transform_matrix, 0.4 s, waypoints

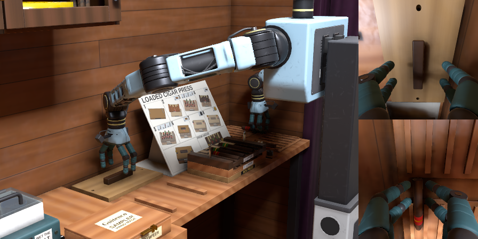R 438 -506 19, -6 -10 -99, 0 100 -10, 26, tips 19 -21 131, 19 21 131, -19 21 131, -19 -21 131. L 552 293 57, 0 0 -100, 100 -1 0, 85, tips 19 51 131, 19 -51 131, -19 -50 131, -19 51 131. Base. Camera -542 1417 617, 58 -78 -25, -80 -60 -1
right matrix: -0.998 0.004 -0.057 0.438 0.009 0.995 -0.097 -0.506 0.056 -0.098 -0.994 0.019; gripper: 0.026; thumb: 0.019 -0.021 0.131; index: 0.019 0.021 0.131; middle: -0.019 0.021 0.131; ring: -0.019 -0.021 0.131
left matrix: 0.006 1.000 -0.004 0.552 1.000 -0.006 0.004 0.293 0.004 -0.004 -1.000 0.057; gripper: 0.085; thumb: 0.019 0.051 0.131; index: 0.019 -0.051 0.131; middle: -0.019 -0.050 0.131; ring: -0.019 0.051 0.131
base: 0.000 0.000 0.000

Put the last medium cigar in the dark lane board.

right matrix: -1.000 -0.001 -0.003 0.436 -0.001 0.995 -0.095 -0.507 0.003 -0.095 -0.995 0.017; middle: -0.019 0.022 0.132; ring: -0.019 -0.022 0.131
left matrix: 0.006 1.000 -0.004 0.551 1.000 -0.006 0.004 0.293 0.004 -0.004 -1.000 0.057; gripper: 0.086; middle: -0.019 -0.051 0.131
